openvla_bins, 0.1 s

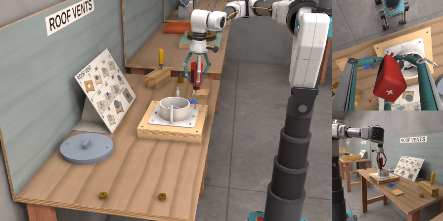R 141 -133 1794, -3 90 44, -85 21 -48, 38, tips 0 -21 197, 24 14 199, -23 13 199. Base. Camera 850, 0 -90 -43

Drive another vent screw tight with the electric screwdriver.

127 129 129 128 128 128 79 128 128 128 128 128 128 128 128 128 128 128 128
